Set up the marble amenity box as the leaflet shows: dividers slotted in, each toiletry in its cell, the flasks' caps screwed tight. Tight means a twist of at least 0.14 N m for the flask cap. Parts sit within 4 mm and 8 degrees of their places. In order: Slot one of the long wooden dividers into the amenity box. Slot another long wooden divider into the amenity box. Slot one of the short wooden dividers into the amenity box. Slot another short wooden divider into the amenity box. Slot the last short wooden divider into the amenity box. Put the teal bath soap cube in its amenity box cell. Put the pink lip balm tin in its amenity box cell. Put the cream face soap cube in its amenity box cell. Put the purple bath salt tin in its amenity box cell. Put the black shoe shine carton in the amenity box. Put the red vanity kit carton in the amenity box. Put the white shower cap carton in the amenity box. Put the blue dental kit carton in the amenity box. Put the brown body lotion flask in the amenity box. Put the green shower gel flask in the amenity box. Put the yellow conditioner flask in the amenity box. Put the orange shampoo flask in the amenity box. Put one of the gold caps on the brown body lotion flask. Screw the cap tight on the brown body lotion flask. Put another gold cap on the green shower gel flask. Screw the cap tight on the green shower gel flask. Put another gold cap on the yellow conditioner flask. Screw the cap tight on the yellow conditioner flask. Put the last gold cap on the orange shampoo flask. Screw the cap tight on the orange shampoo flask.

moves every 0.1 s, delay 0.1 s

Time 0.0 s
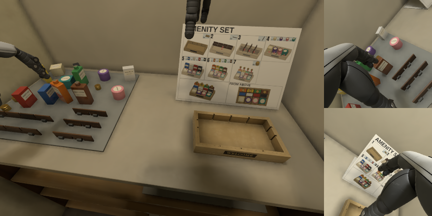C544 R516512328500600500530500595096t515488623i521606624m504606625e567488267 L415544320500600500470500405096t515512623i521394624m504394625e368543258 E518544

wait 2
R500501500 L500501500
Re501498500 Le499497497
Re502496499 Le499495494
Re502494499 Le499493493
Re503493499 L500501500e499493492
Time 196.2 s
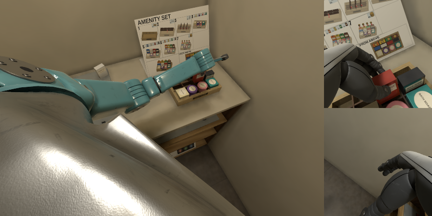C558 R579679204500600500593500537096t515488623i521606624m504606625e507586166 L548623386538591515539499408021t516472624i524436626m506435625e476587319 E540558

L500506500
L500506500
L500505500
L500505500
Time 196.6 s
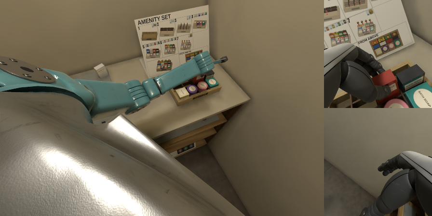C558 R579679204500600500593500537096t515488623i521606624m504606625e507586166 L548625386538591515539499408021t516472624i524436626m506435625e476587319 E540558

L500505500
L500506500
L500505500
L500505500
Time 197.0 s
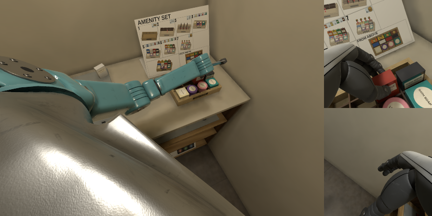C558 R579679204500600500593500537096t515488623i521606624m504606625e507586166 L548627386538591515539499408021t516472624i524436626m506435625e476588318 E540558

L500505500
L500506500
L500506500
L500505500
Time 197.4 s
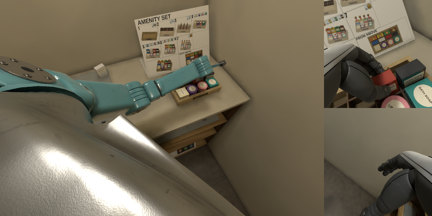C558 R579679204500600500593500537096t515488623i521606624m504606625e507586166 L548630386538591515539499408021t516472624i524436626m506435625e476588318 E540558

L500504500
L500503500
hold
hold
L500501500t501491498i499505499m500504499
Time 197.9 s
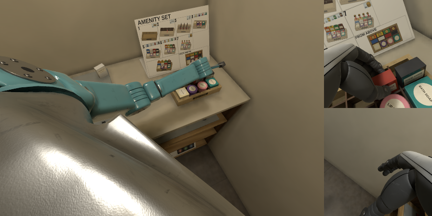C558 R579679204500600500593500537096t515488623i521606624m504606625e507586166 L548630386538591515539499408024t516474625i524435626m507435626e477588318 E540558

L500500500t499500500i500501500m500501500
Lt500501500i500499500m500499500
L500498500t500501500i500498500m500498500
L500492500t500501500i500498500m500498500
L498486500t500502500i500497500m500497500
L490481501t500508500i500492500m500492500
L480481503i500492500m500492500
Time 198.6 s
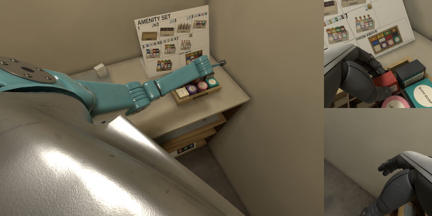C558 R579679204500600500593500537096t515488623i521606624m504606625e507586166 L548627386538591515539499408029t516476625i524432626m507432626e475588318 E540558

L464487505500499501500
L452494507499498503500e461505505
L445498507498497504500t499501500e458503505
L444499508498496505500e461501503
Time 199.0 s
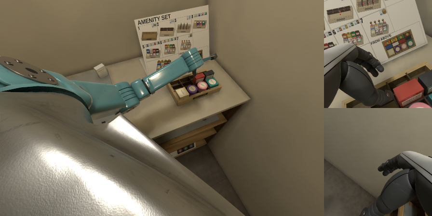C558 R579679204500600500593500537096t515488623i521606624m504606625e507586166 L531622388535592515541499409043t516482625i524425626m507425626e460590320 E540558

L444499508497494505500e464499502
L445499508497494506500
L445499507497494506500
L444500507497494506500
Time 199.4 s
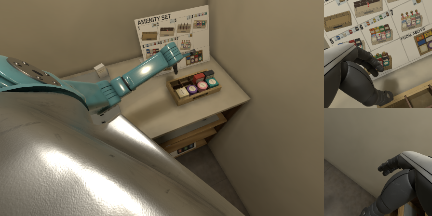C558 R579679204500600500593500537096t515488623i521606624m504606625e507586166 L508621391527595514548500412043t515483625i524424626m507424626e445589320 E540558

L444499508497494506500
L444499508497494505500e467490500
L445499508496494505500e467488500
L444500508496494506500
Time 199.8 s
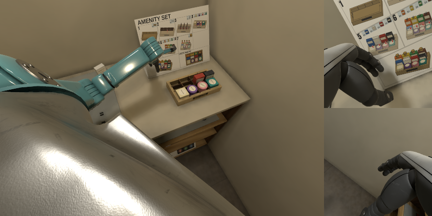C558 R579679204500600500593500537096t515488623i521606624m504606625e507586166 L484621394519597512555500417043t515483625i524424626m507424626e432585320 E540558

L444500508496494506500
L444499508497494505500
L444499508497494505500
L444499508496494505500
